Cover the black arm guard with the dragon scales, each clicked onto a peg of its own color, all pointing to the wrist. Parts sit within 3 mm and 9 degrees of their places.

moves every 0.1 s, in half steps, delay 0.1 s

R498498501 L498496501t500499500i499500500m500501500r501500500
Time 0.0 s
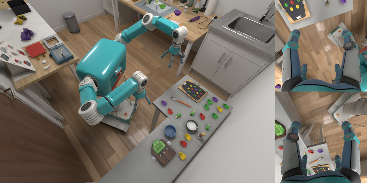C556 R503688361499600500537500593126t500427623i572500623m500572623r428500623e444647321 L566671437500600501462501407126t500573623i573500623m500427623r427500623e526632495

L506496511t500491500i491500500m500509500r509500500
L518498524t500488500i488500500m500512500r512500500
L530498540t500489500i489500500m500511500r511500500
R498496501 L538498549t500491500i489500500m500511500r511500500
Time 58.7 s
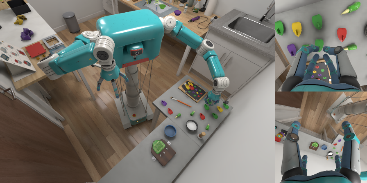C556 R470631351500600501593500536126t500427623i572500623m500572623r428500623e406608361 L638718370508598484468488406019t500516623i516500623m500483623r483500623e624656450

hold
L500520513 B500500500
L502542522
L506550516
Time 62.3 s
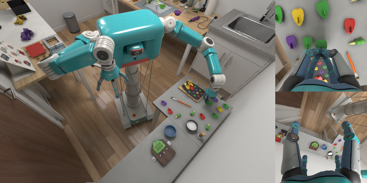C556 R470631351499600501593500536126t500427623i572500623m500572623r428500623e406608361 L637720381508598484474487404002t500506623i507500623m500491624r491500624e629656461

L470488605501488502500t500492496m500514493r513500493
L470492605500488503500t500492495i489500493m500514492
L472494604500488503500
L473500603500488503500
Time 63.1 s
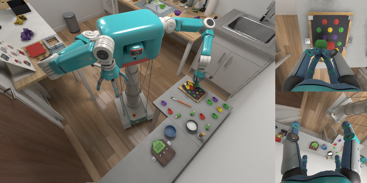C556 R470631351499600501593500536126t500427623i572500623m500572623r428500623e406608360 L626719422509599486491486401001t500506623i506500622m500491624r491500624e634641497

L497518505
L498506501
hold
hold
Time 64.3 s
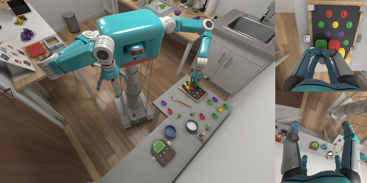C556 R470631351499600501593500536126t500427623i572500623m500572623r428500623e406608361 L625727425509599486492486401001t500506623i506500622m500491624r491500624e634645497

L502498499t500501500i499500500m500501500r501500500
L505498496t500502500i501500500m500499500r499500500
L506498495t500503500i503500500m500497500r497500500
L510502490499500498500t500503499i504500499m500497499r497500499
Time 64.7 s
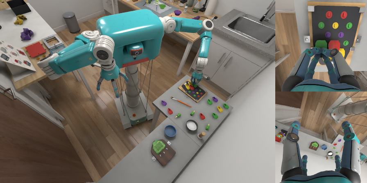C556 R470631351500600501593500536126t500427623i572500623m500572623r428500623e406608361 L626726424509599486492486401005t500508623i508500623m500489625r489500625e634645497

L513504484500502497500t500507500i507500500m500493499r493500499
L516504479501502494500m500494499r494500499
L519504476501500494500m500496499r497500499
L513506484i503500501r499500500
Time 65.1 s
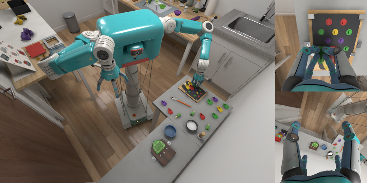C556 R470631351499600501593500536126t500427623i572500623m500572623r428500623e406608361 L629728420512598486491487401017t500515623i514500623m500484623r484500623e634648495

L505510493t500501500i502500500
L502518499
L500526503i501500500
L498538504m500499501
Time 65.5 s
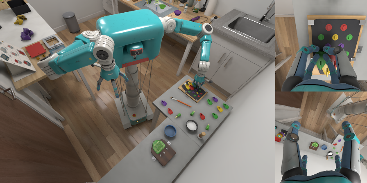C556 R470631351500600501593500536126t500427623i572500623m500572623r428500623e406608361 L630730418512598485491487401017t500516623i516500623m500485622r485500622e633650492

L499544506m500498503
R504498499 L499540508m500495505r495500504
Lm500491506r492500505
Lm500489507r491500506
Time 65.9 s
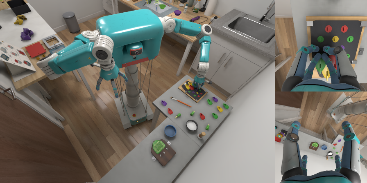C556 R470631351500600501593500536126t500427623i572500623m500572623r428500623e406608360 L631731417513598485491486401011t500516623i516500623m500491619r490500619e633652492

Lm500487508r489500507
L496532511503500500500m500485508r488500507
L496512511m500484508r486500507
L498488507m500482508r485500507
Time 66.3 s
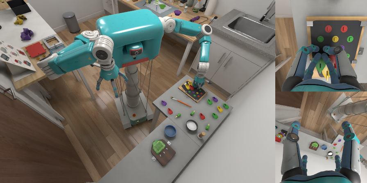C556 R470631351500600501593500536126t500427623i572500623m500572623r428500623e406608360 L631731417513598485490486401011t500516623i516500623m500491620r490500620e633652492

L508460488501504502500m500481508r484500507
L521440462501510502500m500483505r486500505
L536446434500514500500m500499500r500500499
L545468416500514500500m500508496r507500497
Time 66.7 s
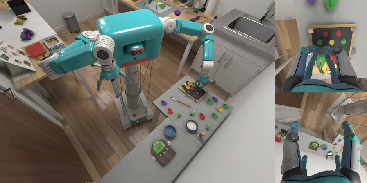C556 R470630351500600501593500536126t500427623i572500623m500572623r428500623e406608360 L634723412512598486486488402029t500516623i516500623m500473628r475500627e634649489

L548484411500514500500m500510496r509500496
L548492414498516501500m500508497
L540498429498514501500
L533504442500510500500m500502499
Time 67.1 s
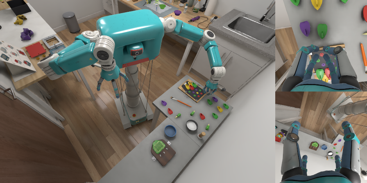C556 R471631351500600501593500536126t500427623i572500623m500572623r428500623e406608361 L644720393509598485475487404020t500516623i516500623m500482624r483500624e632653474

L522512461500506500500
L513518479500504500500
L506512492
hold
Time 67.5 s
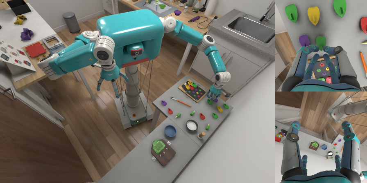C556 R471631351499600501593500536126t500427623i572500623m500572623r428500623e406608361 L648724385507599485471488405019t500516623i516500623m500484623r483500623e629656463

L500498503499500498500
L500498503
L498500501
L500510500500496500500
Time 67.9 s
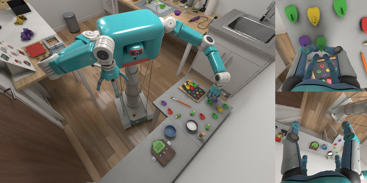C556 R471631351499600501593500536126t500427623i572500623m500572623r428500623e406608360 L648724385508598485471488405019t500516623i516500623m500484623r483500623e629656463

L499522498499494498500
L499526498
L500524500500496500500
L502518499
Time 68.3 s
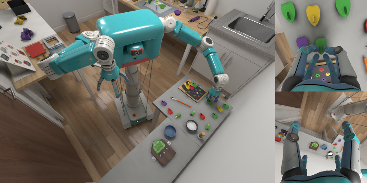C556 R471631351499600501593500536126t500427623i572500623m500572623r428500623e406608360 L648729385509598484474487404019t500516623i516500623m500484623r483500623e628658462

L502514499
hold
hold
hold
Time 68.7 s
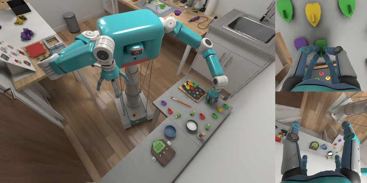C556 R471631351499600501593500536126t500427623i572500623m500572623r428500623e406608360 L648731384509598485475488404019t500516623i516500623m500484623r483500623e627660460

Lt500495500i495500500m500505500r505500500
hold
Lt500495500i495500500m500505500r505500500
Lt500494500i495500500m500506500r506500500
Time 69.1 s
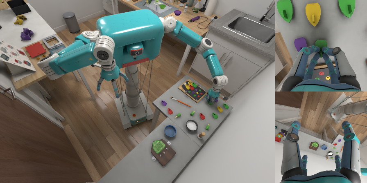C556 R471631351499600501593500536126t500427623i572500623m500572623r428500623e406608361 L649731384509598485475488404011t500512623i513500623m500487623r487500624e627660460

Lt500495500i495500500m500505500r506500500
Lt500495500i495500500m500506500r506500500
L498498501t500494500i494500500m500500499r501500499
Lt500499499i494500499
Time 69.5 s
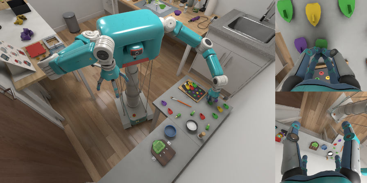C556 R470631351500600501593500536126t500427623i572500623m500572623r428500623e406608360 L648731384509598485475488404004t500508624i509500624m500490625r490500625e627660460

Lt500496497i494500496m500509495r509500495
Lt500493494i489500492m500514493r514500493
Lt500494497i492500495m500512495r512500495
Lt500494497
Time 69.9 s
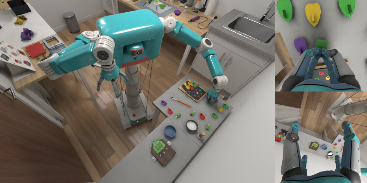C556 R471631351499600501593500536126t500427623i572500623m500572623r428500623e406608360 L648731384509598485475488404002t500506623i506500623m500491623r491500624e627660460

Li493500496
hold
Li492500495m500511494
Lr511500494
